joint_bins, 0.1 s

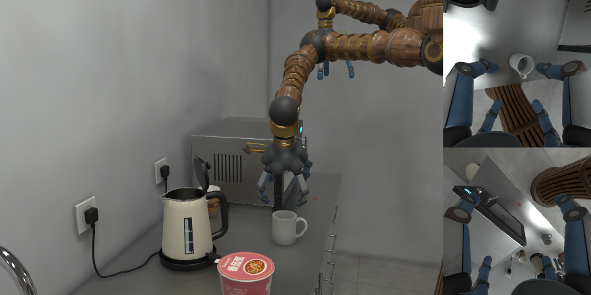R joints 79 103 -67 133 115 -97 -32, 452 -337 527, 0 0 -100, 0 100 0, 195, tips 0 -110 179, 109 0 179, 0 109 179, -109 0 179. L joints -41 94 115 131 -73 -93 47, 493 235 219, 6 -42 -91, 75 -58 32, 113, tips 0 66 179, 66 0 179, 0 -66 179, -66 0 179. Torso joints 557. Camera 259 1452 644, 33 -92 -23, -94 -33 -2

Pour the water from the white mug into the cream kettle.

128 129 129 127 129 128 128 255 128 128 128 128 128 128 128 128 128 128 128 128 123 126 135 128 139 128 139 148 128 128 128 128 128 128 128 128 128 128 128 128 126
